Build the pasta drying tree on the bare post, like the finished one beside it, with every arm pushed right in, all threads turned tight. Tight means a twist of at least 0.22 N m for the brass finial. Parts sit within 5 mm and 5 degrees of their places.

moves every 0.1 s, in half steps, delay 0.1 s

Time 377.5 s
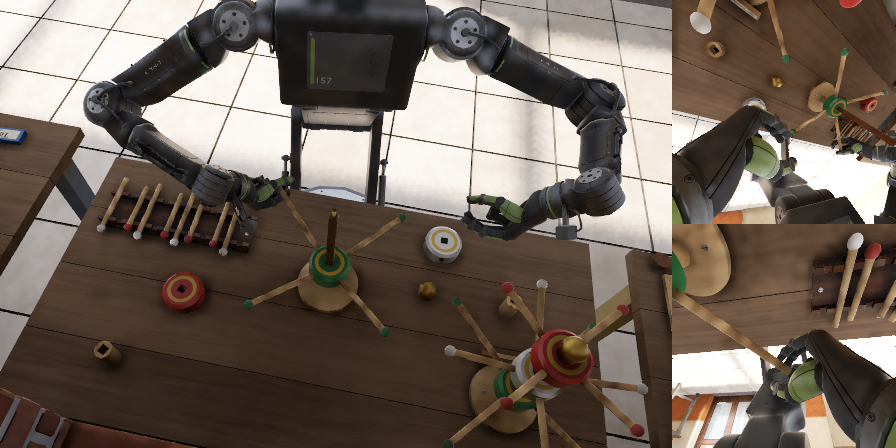C559 R484736418579517559473596507030t515525625i524569626m506569626r490540566l479539559e395698434 L577698379413521546492404528030t515476624i523430626m507431625r490460566l479461560e644682434

R507486558532512455500
R521482552531512453500
R533480544530512455500
R538478535528510461500
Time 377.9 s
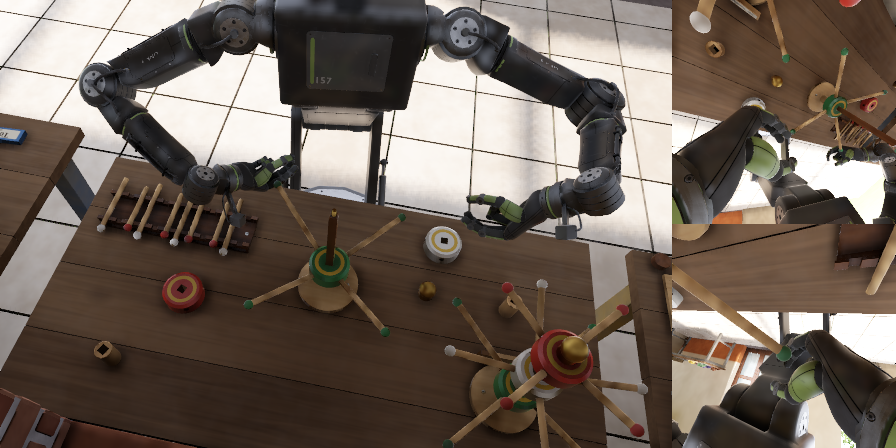C559 R487730429583476550509595531030t515525625i524569626m506569626r490540566l478539559e390696447 L577698379413521545492404528030t515476624i523430626m507431625r490460566l479461560e644682434

R536478525522508470500
R529484515515504480500
R518490510508502488500
R508496503
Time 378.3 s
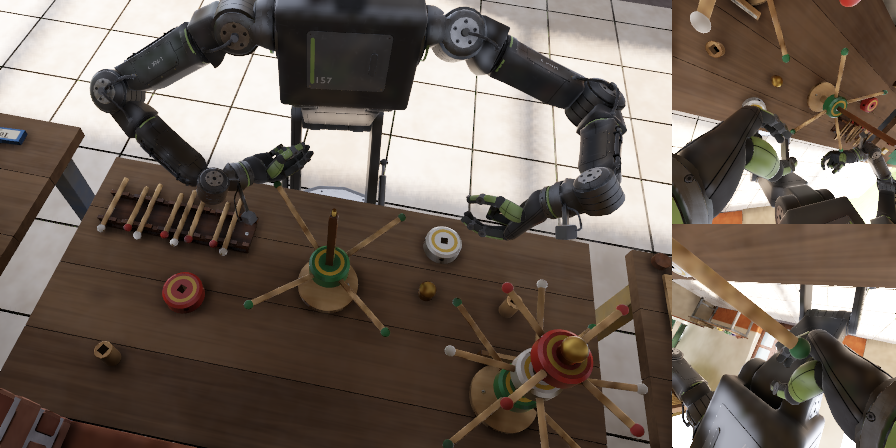C559 R494725434578452541530585543030t515525625i524569626m506569626r490540566l478539559e393702450 L577698379413521546492404528030t515476624i523430626m507431625r490460566l479461560e644682434

hold
R498502501500500500500
hold
hold
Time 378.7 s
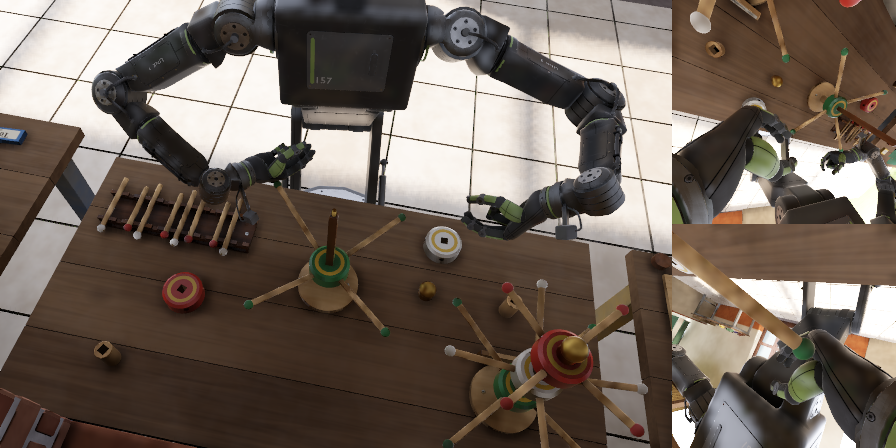C559 R494725434577451540531585543030t515525625i524569626m506569626r490540566l478539559e393703450 L577698379413521546492404528030t515476624i523430626m507431625r490460566l479461560e644682433

R500500500
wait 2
R504496500
R507494497
R509496491
R511500486
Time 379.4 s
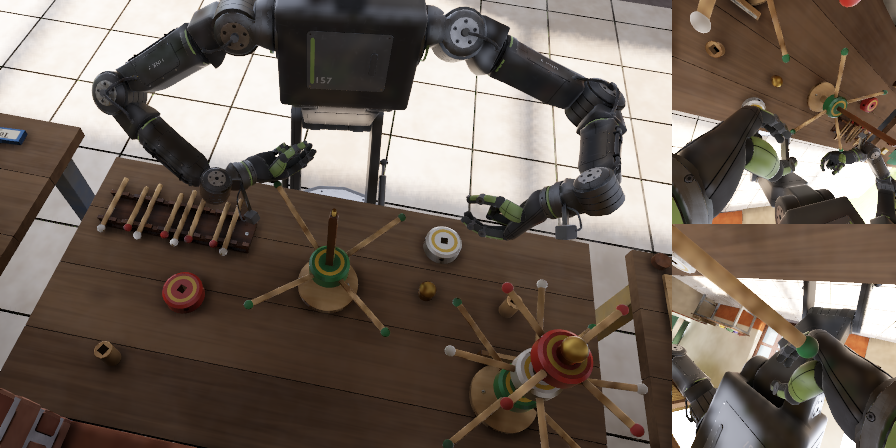C559 R495724434578451540531585543030t515525625i524569626m506569626r490540566l478539559e393703450 L577698379413521545492404528030t515476624i523430626m507431625r490460566l479461560e644682434

R512502483
R510504484
R511506482
R512508479
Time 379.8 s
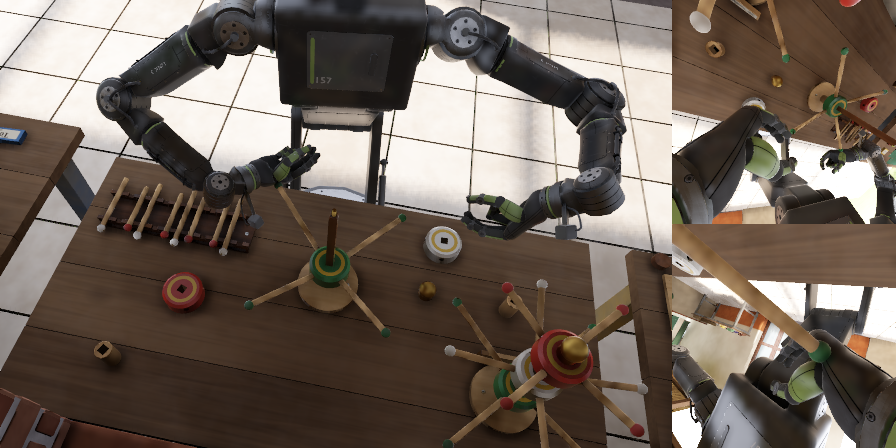C559 R498724431578451540531585543030t515525625i524569626m506569626r490540566l478539559e395705448 L576698379413521546492404528030t515476624i523430626m507431625r490460566l479461560e643682433

R513508476
R513506476
R514506478
R512506479
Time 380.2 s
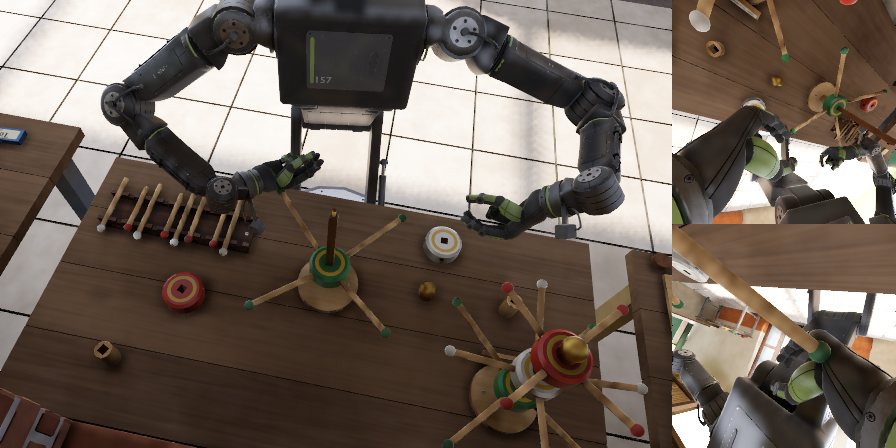C559 R500726427579452538531585543030t515525625i524569626m506569626r490540566l478539559e397708446 L576698379413521546492404528030t515476624i523430626m507431625r490460566l479461560e643682433

R510506482
R507504486
hold
R506502489
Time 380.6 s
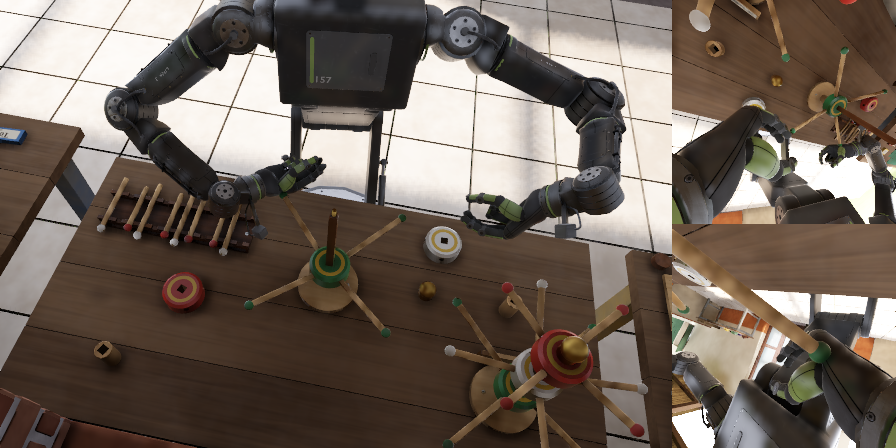C559 R501727425579452537531585543030t515525625i524569626m506569626r490540566l478539559e399709445 L576698379413521545492404528030t515476624i523430626m507431625r490460566l479461560e643682433

hold
hold
hold
R503500492 L504508498496502500500t500512500i500489500m500489500
R500500496 L508518499488506499500t500523500i500477500m500477500
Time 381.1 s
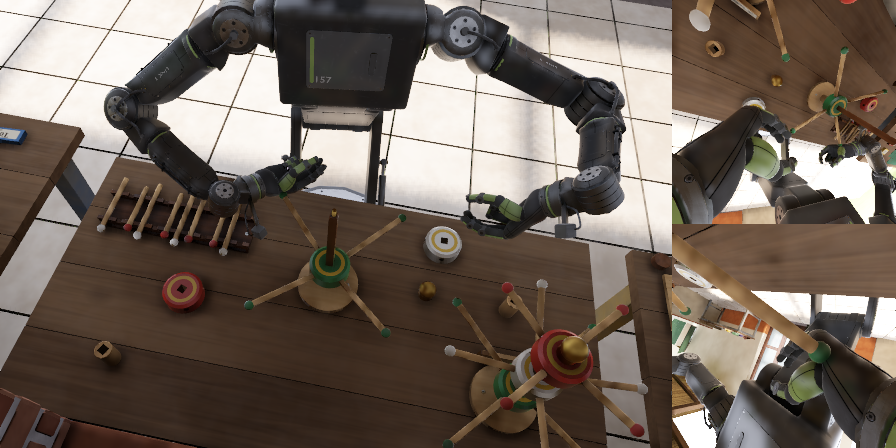C559 R501727425580452536531585543030t515525625i524569626m506569626r490540566l478539559e399709445 L576698379413521546492404528031t515476624i523430626m507430625r490460566l479461560e643682433

R493500503 L516536501478514499500t500533499i500468499m500467500
R481500511 L522554505467522500500t500526498i500475498m500474499
R459506512 L526564514458526499500t500515498m500485499
R438514504496496502500t500495500i500505500m500505500 L530568522452530500500i500496499
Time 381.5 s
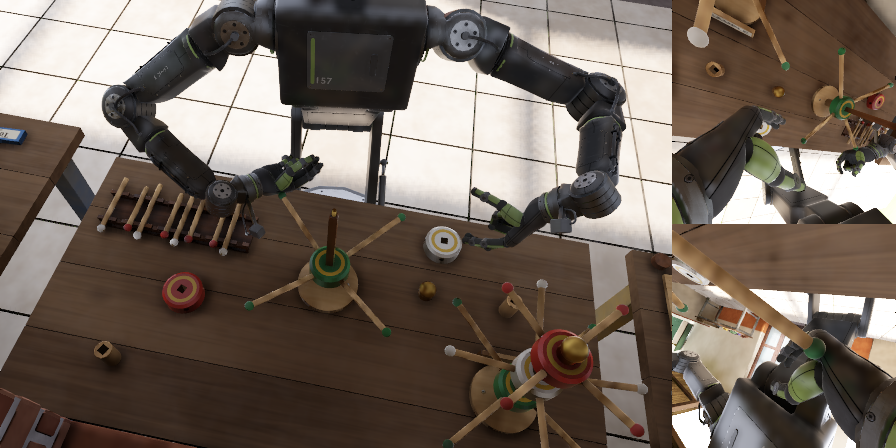C559 R498726426578452539531585543030t515525625i524569626m506569626r490540566l478539559e398708446 L581708380420531551496412548096t515509624i524397625m507396625r490460566l479461560e645682437

R423512489491496509500t500487500i500513500m500513500 L529566531450530501500
R413506474483494516500 L527566534450530501500
R408494458474494525500 L523562536449532499500
R410484447466494531500 L518558534451532498500
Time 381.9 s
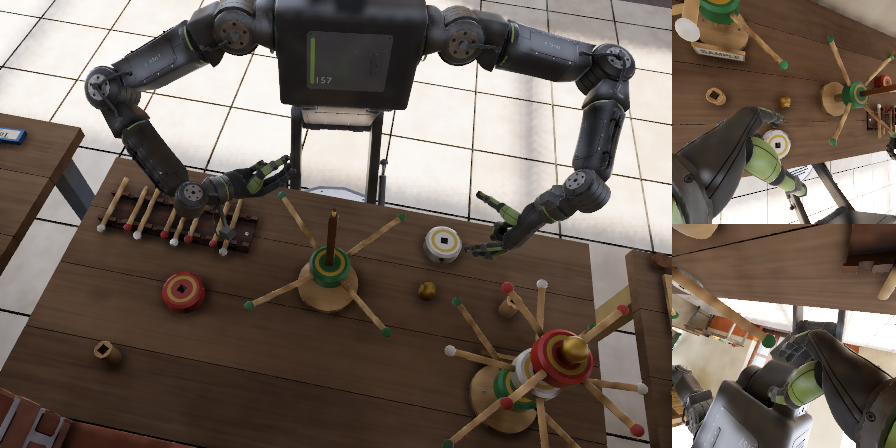C559 R481729423581463545521591536053t515514625i524581626m507581626r490540566l478539559e391699448 L587723386431550552511436576096t515512623i524394624m507394625r490460566l479461560e649674449

R410482433460492533500 L512554532450532496500
R413484425458492532500 L505550526450530496500
R414488416455492531500 L498548521450530496500
R417494410454490530500 L492546517449528495500
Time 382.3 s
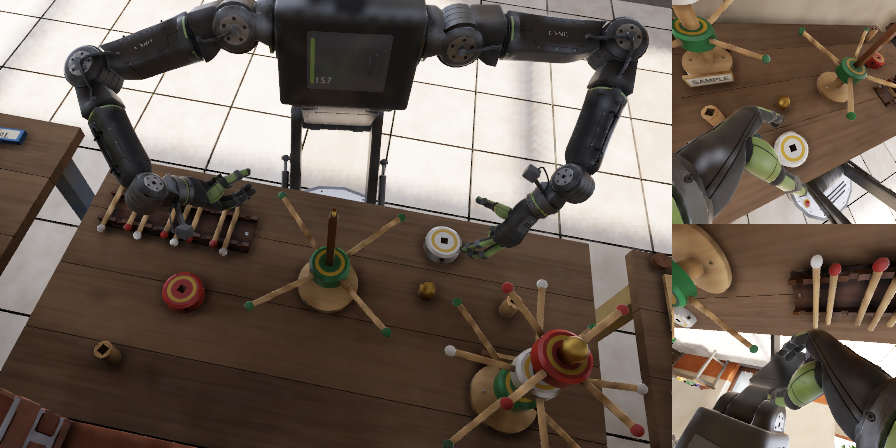C559 R461726408583500556496600507055t515512625i524582626m507582626r490540566l478539559e386686447 L590736392444570544530467590096t515512623i524394624m507394625r490460566l479461560e650661454

R421498404453490526500 L489542509451526494500
R425502402453490522500 L487534506458522495500
R427506402452490520500 L490524502471516498500
R429510403451490518500 L494512501484508499500
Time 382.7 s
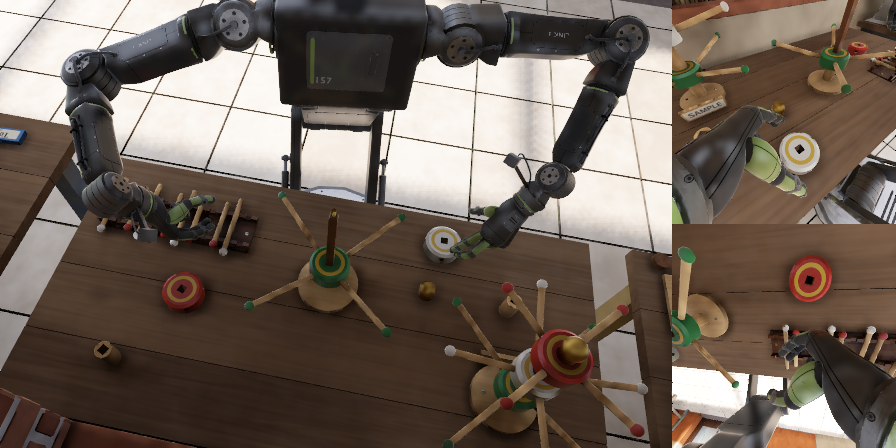C559 R442727387575535555478593471056t515512625i524582626m507582626r490540566l478539559e387684442 L588745393453584527545496589096t515512623i524394624m507394625r490460566l479461560e650660455

R429512403450490516500e506498480 L496504502493504499500
R428514401449490514500
R430518404450488512500
R430520404450488510500 L500502500
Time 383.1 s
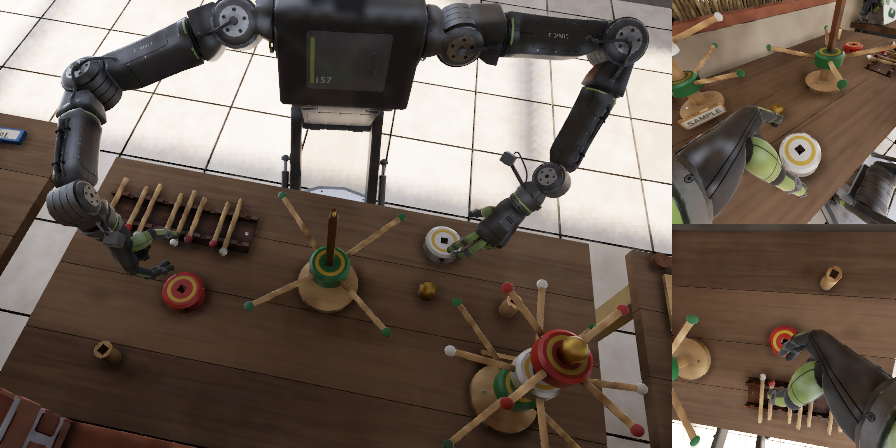C559 R426731365566562543472573438056t515512625i524582626m507582626r490540566l478539559e389684437 L587746393455586524547500588096t515512623i524394624m507394625r490460566l479461560e650661455

R426520404446490511500
R424520410446490511500
R419522414445490510500
R419522418443492510500
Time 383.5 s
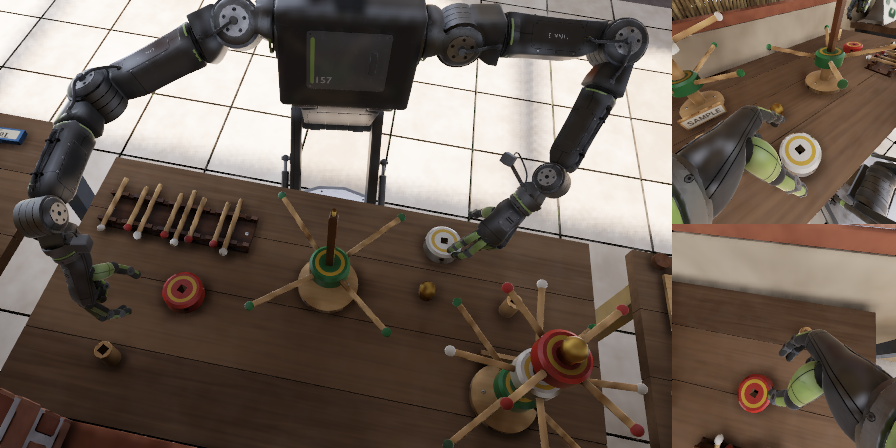C559 R408735345557579521474542413056t515512625i524582626m507582626r490540566l478539559e391688432 L587746393455586524547500588096t515512623i524394624m507394625r490460566l479461560e650661455

R422522430446494511500
R430518444453496508500
R449516461466498507500
R473512479480498505500
